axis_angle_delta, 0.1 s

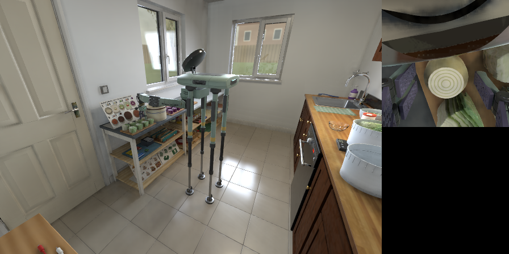R 684 182 839, 0 0 -100, -98 21 0, 74. Base. Camera -628 1330 1467, 47 -78 -41, -86 -52 -1

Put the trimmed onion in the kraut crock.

position: 0.0 0.0 -1.4; rotation: -0.64 -0.73 -0.22 0.2
base: 0.0 0.0 0.0
